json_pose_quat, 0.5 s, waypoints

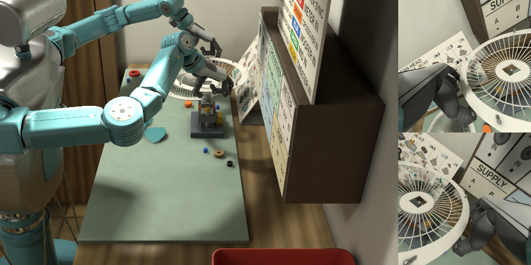R 625 87 1003, -1 20 -98, 100 9 1, 39, tips 15 10 115, 15 84 116, 6 44 74. L 603 334 1002, 2 -22 -98, -99 -10 0, 40, tips 15 -9 116, 15 -84 116, 6 -44 74. Base. Camera 573 -1144 1671, 1 84 -54, 100 -1 1
{"right": {"position": [0.625, 0.087, 1.003], "rotation": [0.072, -0.671, -0.735, -0.070], "gripper": 0.039, "thumb": [0.015, 0.010, 0.115], "index": [0.015, 0.084, 0.116], "middle": [0.006, 0.044, 0.074]}, "left": {"position": [0.603, 0.334, 1.002], "rotation": [0.073, 0.738, -0.666, 0.082], "gripper": 0.040, "thumb": [0.015, -0.009, 0.116], "index": [0.015, -0.084, 0.116], "middle": [0.006, -0.044, 0.074]}, "base": [0.000, 0.000, 0.000]}

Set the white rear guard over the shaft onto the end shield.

{"right": {"position": [0.625, 0.087, 0.985], "thumb": [0.017, 0.010, 0.115], "index": [0.015, 0.084, 0.117]}, "left": {"position": [0.602, 0.333, 0.983], "rotation": [0.072, 0.737, -0.667, 0.082], "thumb": [0.016, -0.009, 0.115], "index": [0.015, -0.083, 0.116]}}
